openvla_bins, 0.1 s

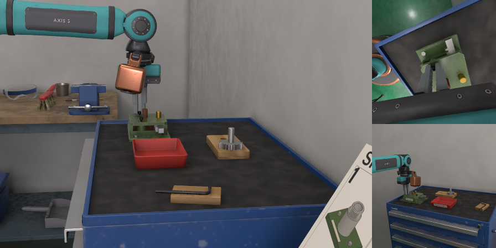R -126 -41 1307, -2 97 22, 100 2 0, 9. Camera 1277, 1 -97 -23

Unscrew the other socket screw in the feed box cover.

128 128 128 129 87 118 1
